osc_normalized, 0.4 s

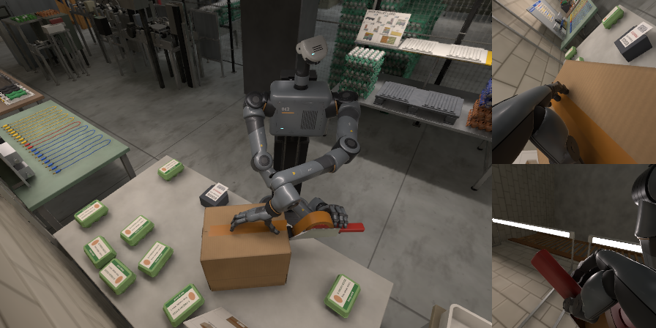R 597 158 262, 100 8 5, -7 23 97, 16, tips 17 30 123, 25 64 124, 6 62 124, -14 59 120. L 648 -181 286, 24 -6 -97, 15 99 -2, 96, tips 16 37 106, 32 -130 106, 6 -131 108, -21 -131 104. Base. Camera 1197 -137 1154, -73 -9 -68, -9 100 -4

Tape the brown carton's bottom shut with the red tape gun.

[0.010, -0.073, 0.122, -0.020, -0.004, 0.001, 0.97, 0.000, 0.000, 0.000, -0.001, 0.009, 0.004, 0.000, 0.000, 0.000, 0.000, -0.014, -0.010, 0.000, 0.000, 0.000, 0.000, 0.000, 0.000, -1.00, 0.000, 0.000, 0.000, 0.000, 0.000, 0.000, 0.000, 0.000, 0.000, 0.000, 0.000, 0.000, 0.000, 0.000, 0.000]
